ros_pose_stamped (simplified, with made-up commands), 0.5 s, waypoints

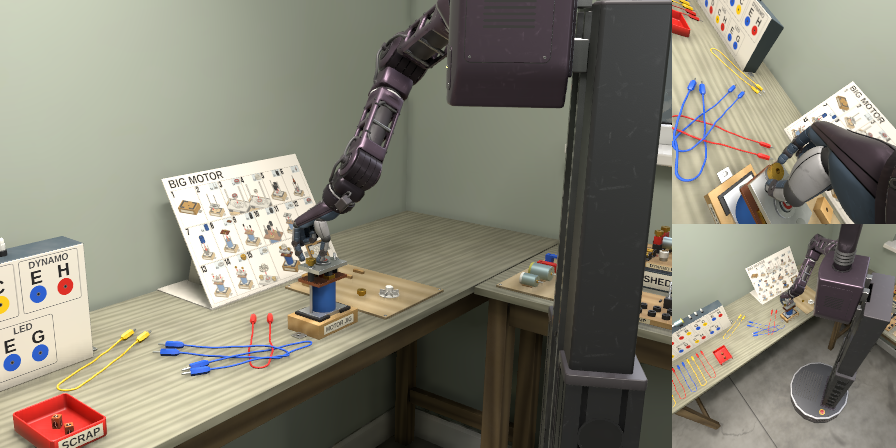R 383 -247 155, 0 -2 -100, 99 -16 0, 14, tips 14 21 104, 14 56 106, 6 38 53, -8 36 47, -18 35 43. Base. Camera 84 1118 599, 17 -95 -26, -98 -18 0
pose: {position: {x: 0.3829, y: -0.2474, z: 0.1545}, orientation: {x: 0.762, y: 0.648, z: -0.006, w: 0.006}}
gripper: {position: 0.0137}
thumb: {thumb_x: 0.0141, thumb_y: 0.0206, thumb_z: 0.1042}
index: {index_x: 0.0140, index_y: 0.0562, index_z: 0.1055}
middle: {middle_x: 0.0057, middle_y: 0.0375, middle_z: 0.0527}
ring: {ring_x: -0.0082, ring_y: 0.0359, ring_z: 0.0471}
little: {little_x: -0.0184, little_y: 0.0349, little_z: 0.0428}
base: {forward: 0.0000, left: 0.0000, turn_left: 0.000}

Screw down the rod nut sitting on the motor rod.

pose: {position: {x: 0.3826, y: -0.2476, z: 0.1559}, orientation: {x: 0.251, y: 0.968, z: 0.001, w: 0.007}}
gripper: {position: 0.0141}
thumb: {thumb_x: 0.0132, thumb_y: 0.0204, thumb_z: 0.1042}
index: {index_x: 0.0127, index_y: 0.0585, index_z: 0.1055}
middle: {middle_x: 0.0048, middle_y: 0.0362, middle_z: 0.0620}
ring: {ring_x: -0.0081, ring_y: 0.0345, ring_z: 0.0534}
little: {little_x: -0.0175, little_y: 0.0335, little_z: 0.0479}
base: {forward: 0.0001, left: 0.0001, turn_left: 0.000}
